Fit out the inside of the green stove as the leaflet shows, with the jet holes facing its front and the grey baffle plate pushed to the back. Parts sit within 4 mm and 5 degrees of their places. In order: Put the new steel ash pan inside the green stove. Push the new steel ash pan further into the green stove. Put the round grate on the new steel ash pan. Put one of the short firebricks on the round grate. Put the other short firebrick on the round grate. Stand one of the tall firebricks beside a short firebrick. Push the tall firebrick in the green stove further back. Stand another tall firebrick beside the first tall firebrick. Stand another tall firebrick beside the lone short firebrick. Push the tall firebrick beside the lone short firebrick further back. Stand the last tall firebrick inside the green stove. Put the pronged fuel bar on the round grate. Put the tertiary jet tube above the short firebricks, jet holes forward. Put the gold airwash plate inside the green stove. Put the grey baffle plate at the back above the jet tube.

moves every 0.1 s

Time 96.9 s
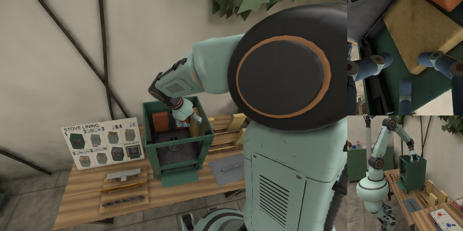C549 R521621347549586513575451544040t500472647i524514647m476514647e531516282 E490549

R498518484492483497500
R500522489492483497500
R502525492492483497500
R504527494492483497500
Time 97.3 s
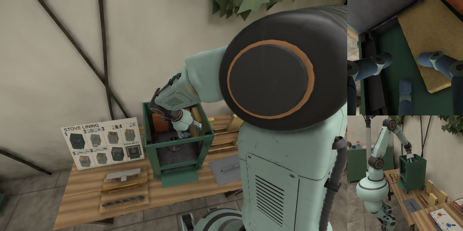C549 R521631342550585516558454567040t500472647i524514647m476514647e529517282 E490549

R504527497493483497500
R505529499493483497500
R505528501492484498500
R504525502493485498500
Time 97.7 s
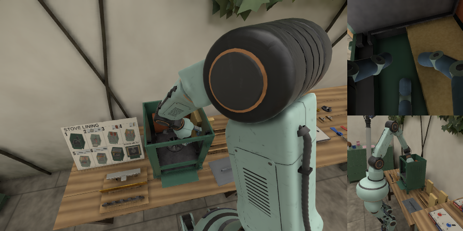C549 R523643342549585518537461584040t500472647i524514647m476514647e526521287 E490549

R503520503495488498500
R501513508497492499500
R499508513498496500500
R497504516
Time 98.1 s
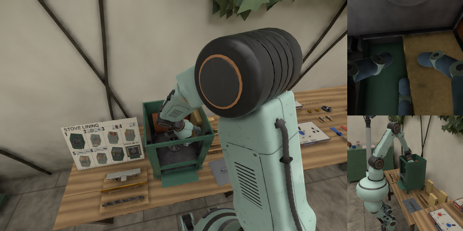C549 R523648346548585520527464589040t500472647i524514647m475512647e524524292 E490549

R497503517500499500500
R497502516
R498502514m501502500
R498501509m502503500
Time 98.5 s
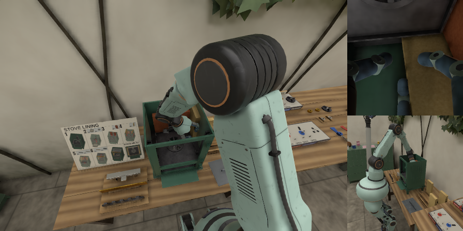C549 R522649352548585520527464589040t500472647i524514647m475512647e523527296 E490549

hold
Rm502503500
Rm503504500
R500499500
R497496496
